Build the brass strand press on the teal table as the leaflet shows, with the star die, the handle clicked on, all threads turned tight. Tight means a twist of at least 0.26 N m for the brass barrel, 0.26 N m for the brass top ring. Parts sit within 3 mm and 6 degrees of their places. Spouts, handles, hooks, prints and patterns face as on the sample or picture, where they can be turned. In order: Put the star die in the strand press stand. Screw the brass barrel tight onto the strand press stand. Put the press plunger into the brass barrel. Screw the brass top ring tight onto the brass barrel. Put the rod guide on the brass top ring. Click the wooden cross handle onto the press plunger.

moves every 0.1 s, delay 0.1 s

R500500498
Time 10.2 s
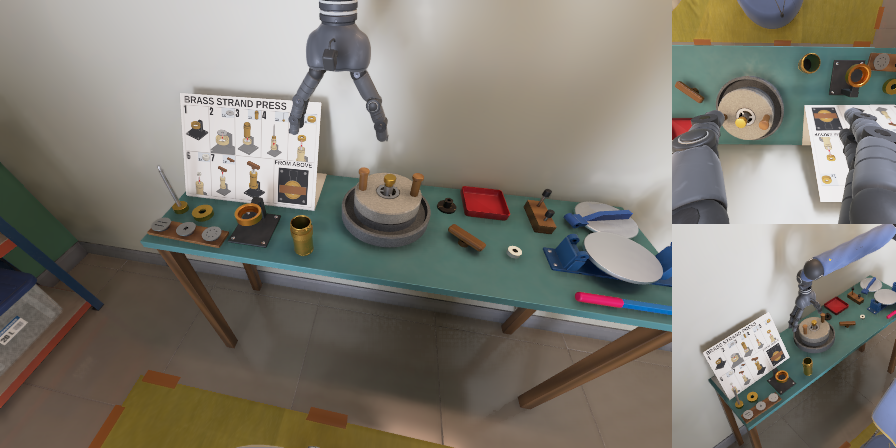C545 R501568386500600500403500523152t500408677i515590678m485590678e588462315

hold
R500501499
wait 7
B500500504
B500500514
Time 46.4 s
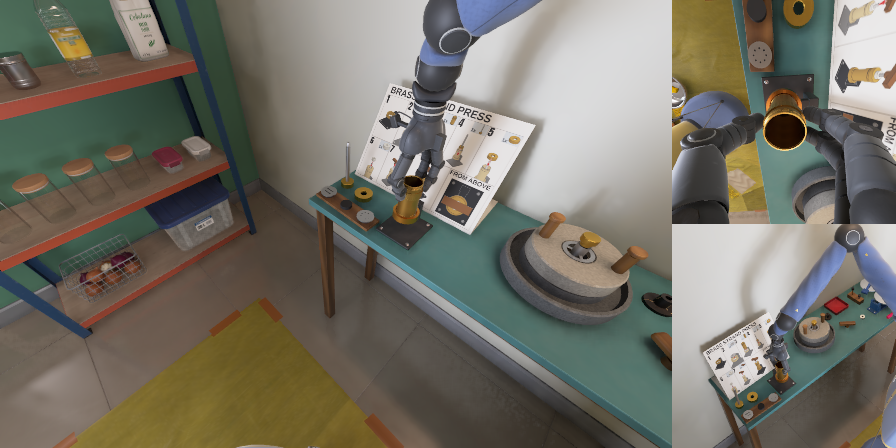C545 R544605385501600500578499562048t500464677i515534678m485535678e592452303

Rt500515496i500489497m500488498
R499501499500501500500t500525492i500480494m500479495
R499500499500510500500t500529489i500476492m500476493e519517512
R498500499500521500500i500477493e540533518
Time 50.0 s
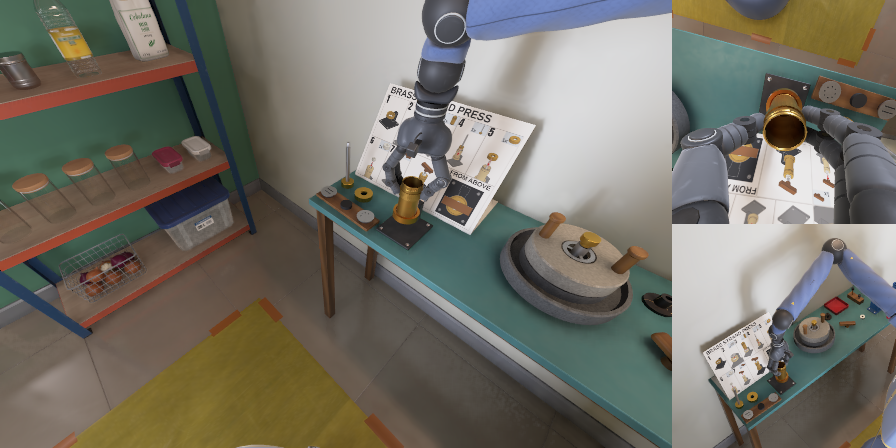C545 R545606385499600500420499559044t500465676i515532678m485532678e627490317

R498500499500518500500e493492499
R499500499500498500500e502506503
hold
hold
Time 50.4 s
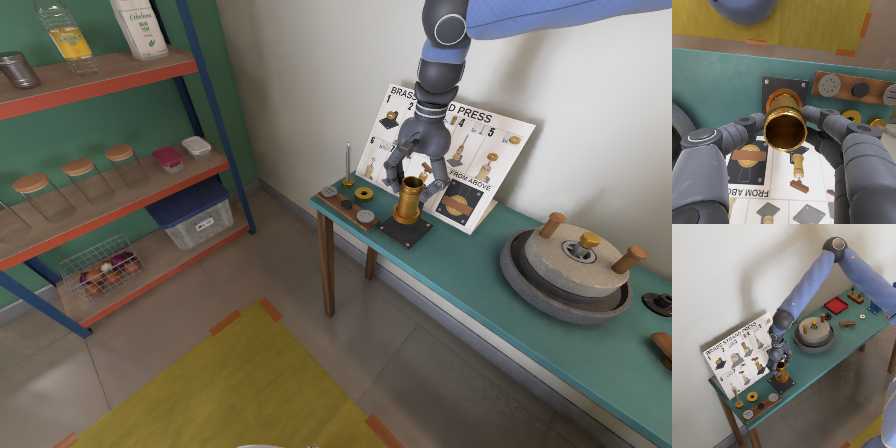C545 R545606385499600500425499566044t500466676i515532678m485533678e627488317

hold
hold
R499500499500504500500
R499500499500506500500
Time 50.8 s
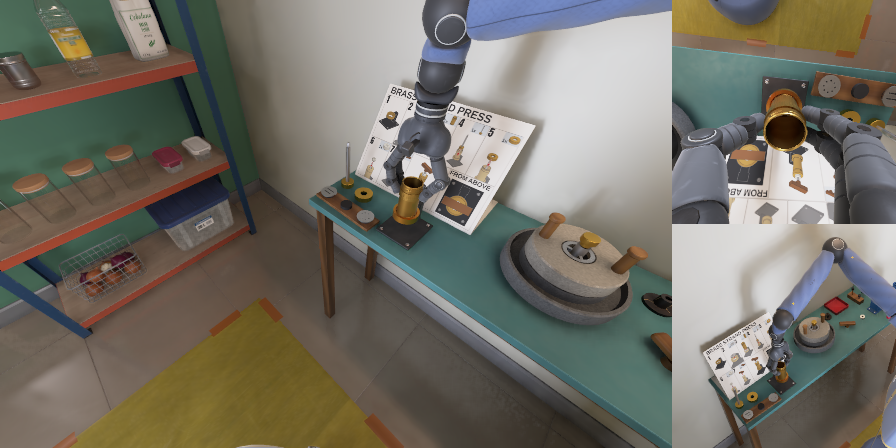C545 R545606385499600500426499567044t500466676i515532678m485533678e627489317

hold
hold
hold
hold
hold
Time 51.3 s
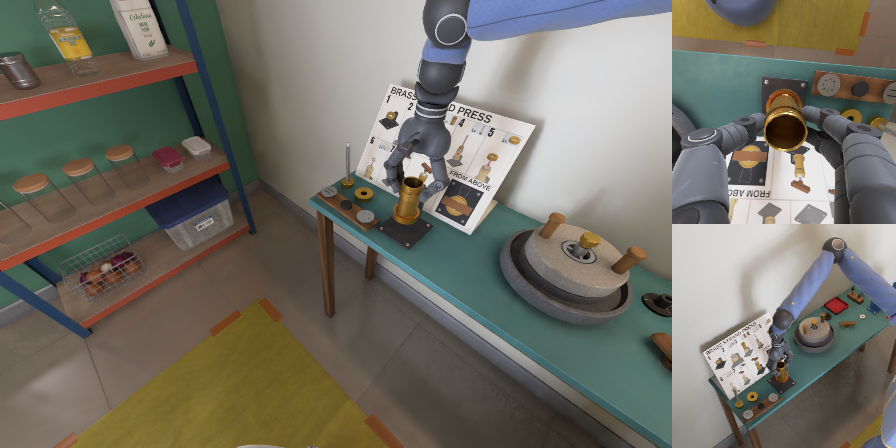C545 R545606385499600500427499569044t500466676i515532678m485533678e627489317

R500500499
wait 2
R500499499t500515496i500489497m500488497
Rt500501500i500499500m500499500
Rt500498500i500501500m500501500
R499497499t500497500i500502500m500502500
R499491500t500496500i500503500m500502500
R498482501t500493500i500508500m500507500
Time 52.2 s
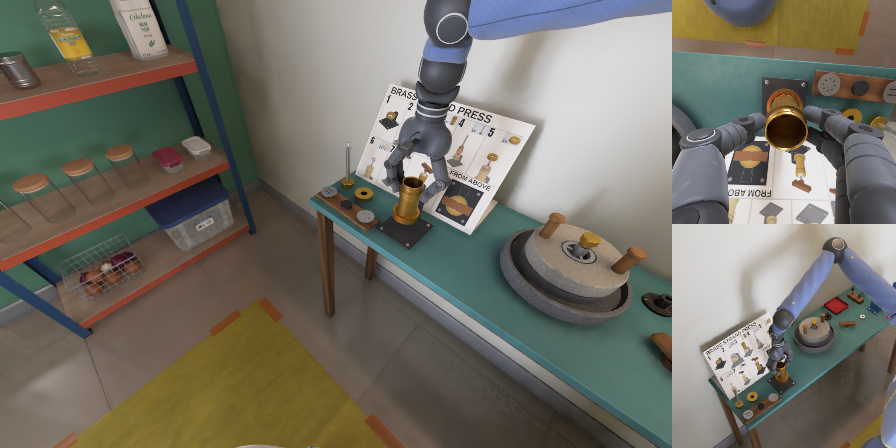C545 R545606384499600500428499569050t500463676i515535678m485536678e628489317

R495472505i500509500e487479494
R489466512t500505500i500495500m500495500e477470494
R479473527501500501500t500512500i500488500m500488500e470483507
R472488541501500503500t500512500m500488500e467502522
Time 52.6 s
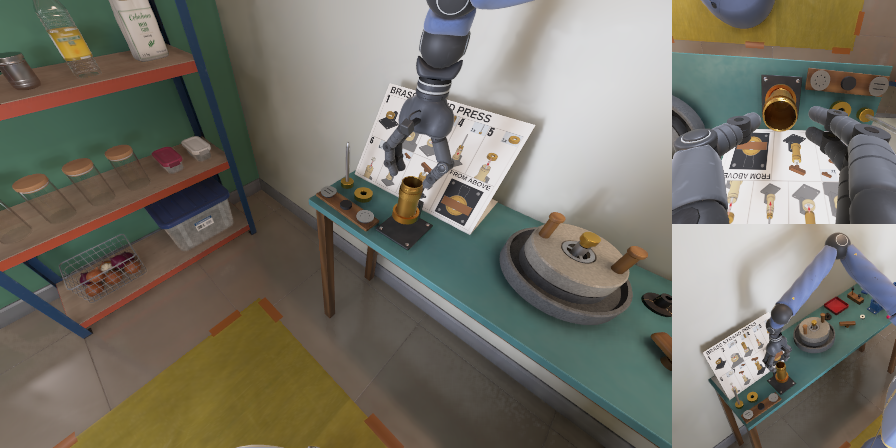C545 R543594388499600500429499570060t500459676i515541678m485541678e622480313

R470497548501500503500t500512500i500487500m500488500e464510529
R469497548501500503500t500503499i500497499m500497499e462513530
R468498547502500503500t500512496i500490497m500490497e461515529
R468500546502500503500t500501500i500499500m500499500e459517528
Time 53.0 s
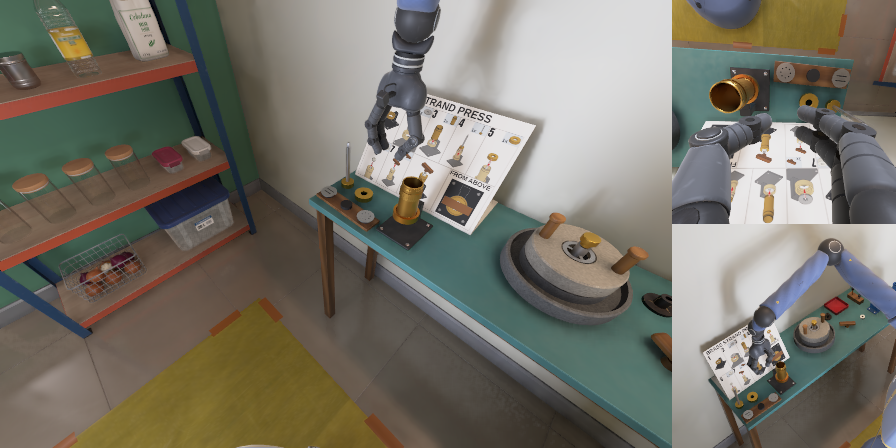C545 R531590407495600501429496570031t500473676i515526678m485526678e607480322

R469503546502500503500t500510497i500491498m500492498e457520529
R469505546502500503500t500498502i500500501m500500501e456522528
R471506543502500503500t500504499i500496499m500497499e457523526
R475508536502500503500t500512496i500490497m500490497e461524523
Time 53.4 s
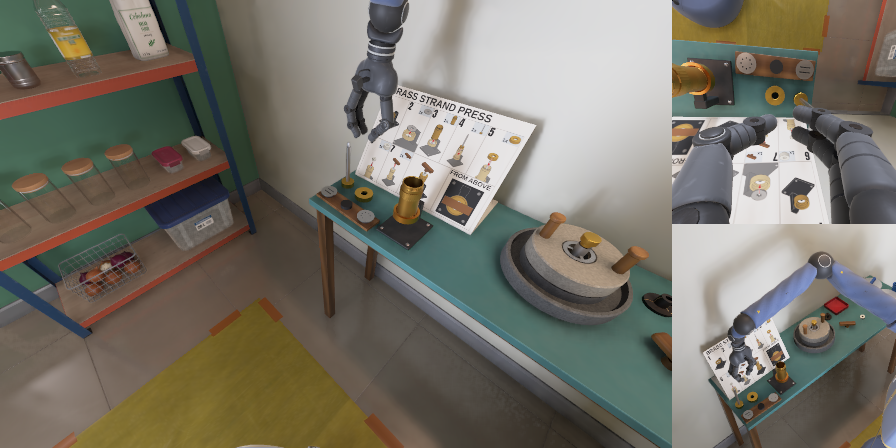C545 R518591428490599502429492570018t500480674i515520677m485521676e589485333

R484511523t500501500i500499500m500499500
R492513510t500506499i500495499m500495499
R498509502t500490504i500507503m500506503
hold
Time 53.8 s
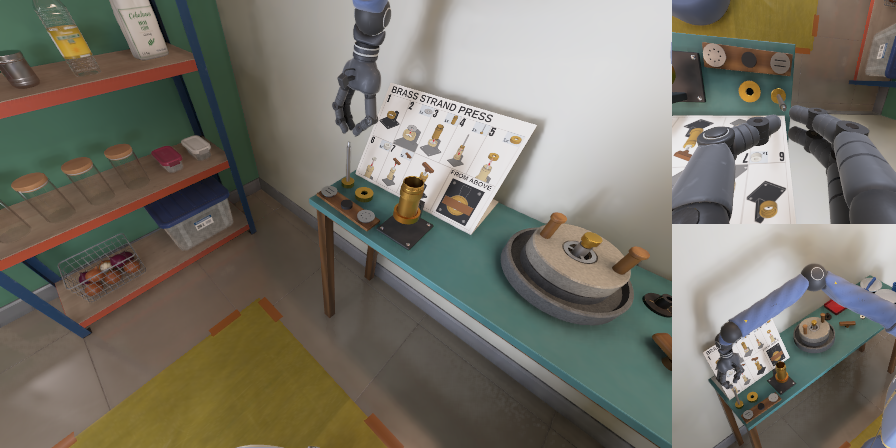C545 R511594439487599503429489570010t500484674i515516676m485517676e579491338

hold
hold
hold
hold
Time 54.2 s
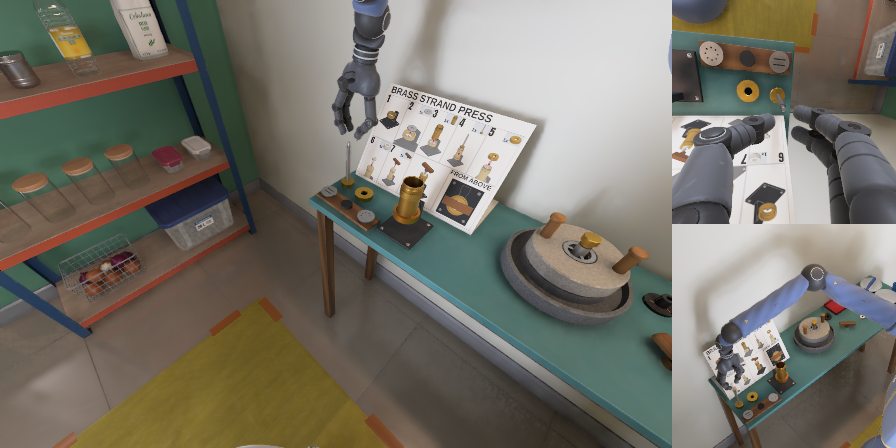C545 R511595439487599504429488570022t500477676i515521678m485521678e580492339

hold
R499502498
hold
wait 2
R498510499
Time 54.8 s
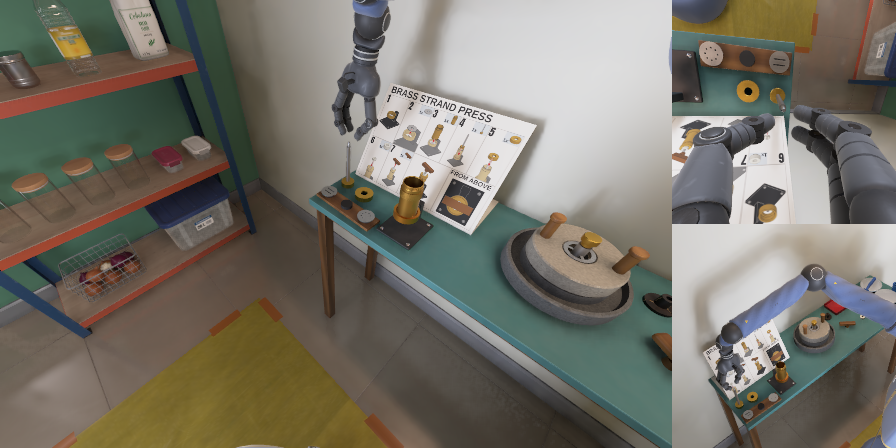C545 R511596439487599504429488570023t500476676i515521678m485521678e580492339

R497519498
R498527499
R499529499
R499525498
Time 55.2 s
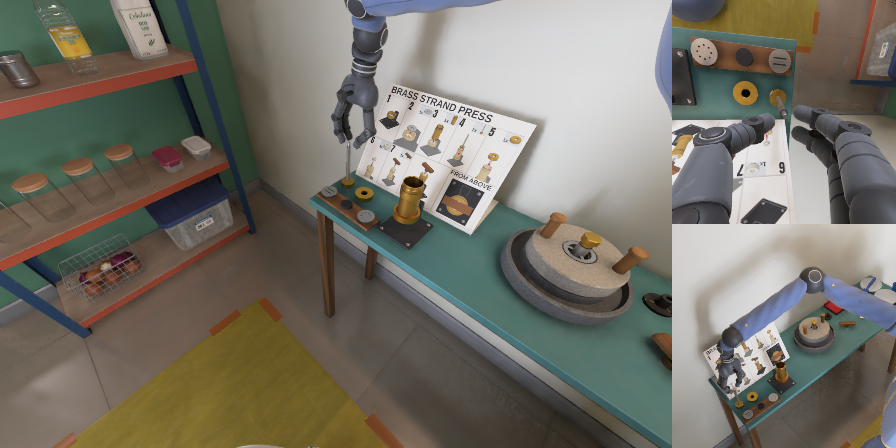C545 R510604439487599503429488570023t500476676i515522678m485521678e581496340

R499515498
R499507498
hold
R499501499
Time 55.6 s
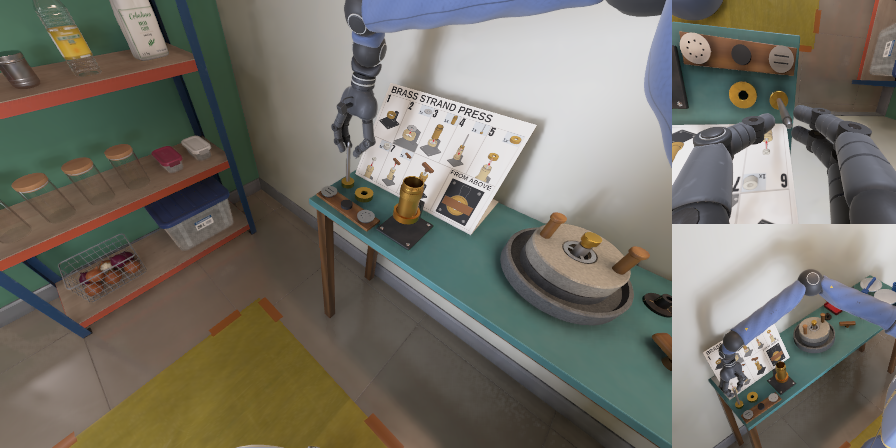C545 R510610439487599504429488570023t500476676i515522678m485521678e582500342

hold
Rt500504500i500495500m500496500
R499500499500499501500t500505500m500495500e493504504
R499500499500498501500i500494500m500495500e492504504
R499500499500498500500t500505500i500494500m500495500
Rt500505500i500495500m500495500
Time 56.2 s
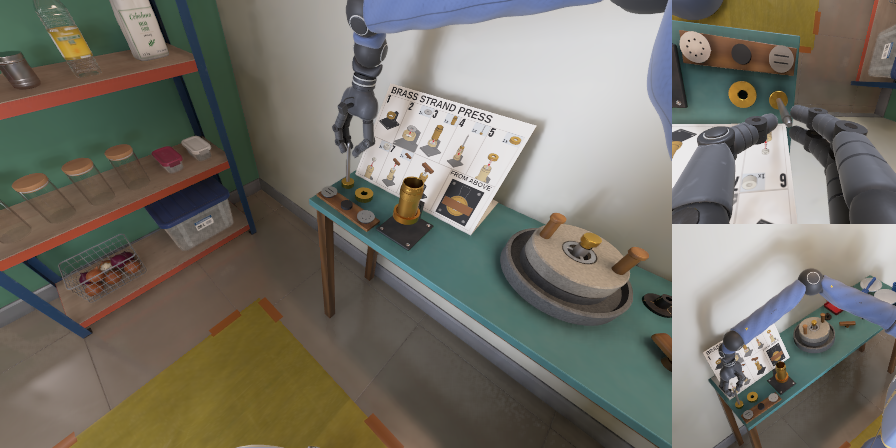C545 R510610439486599503429488569014t500481676i515517678m485517678e582500342

Rt500505500i500499500m500495500
Rt500505500m500495500
Rt500502500m500495500
Rt500499500m500495500
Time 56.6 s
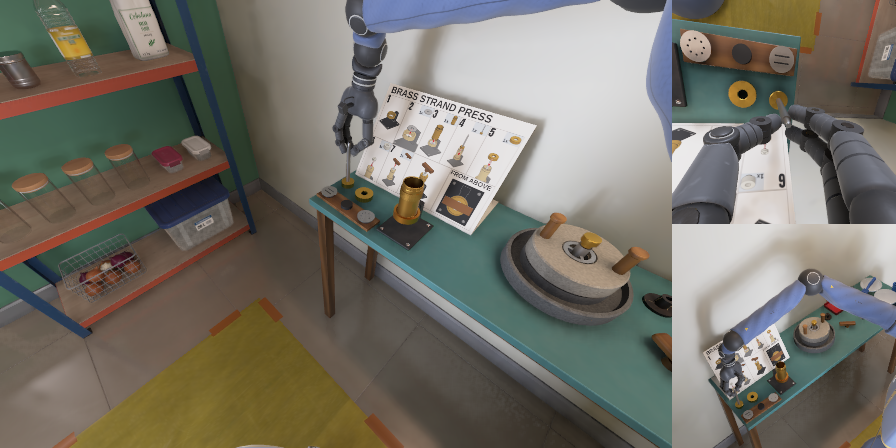C545 R510610439486599503428488568005t500486677i515515679m485512678e582499342

Rt500509496i500490496m500493497
Rt500520490i500482492m500487493
Rt500521490i500481492m500487493
Rt500517492i500482493m500492496
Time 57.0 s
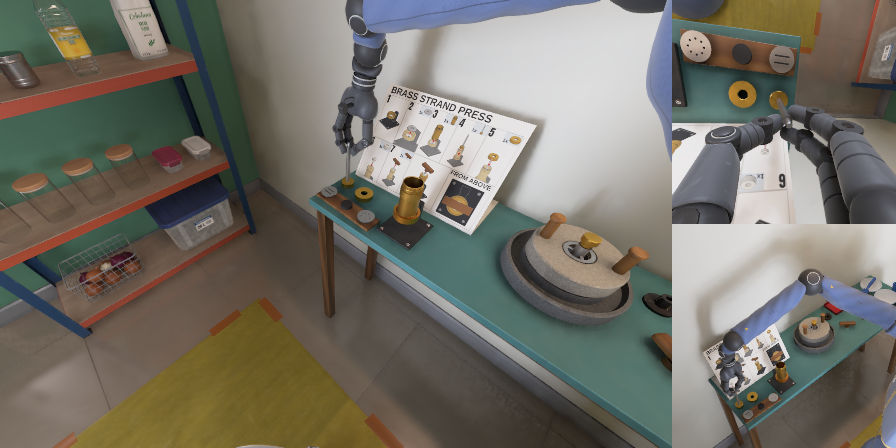C545 R510610439486599503428488568000t500489675i515514678m485504676e582500342

Rt500517492i500481493m500493497
Ri500480492
R498499499t500518491i500479491m500492496
Rm500491496
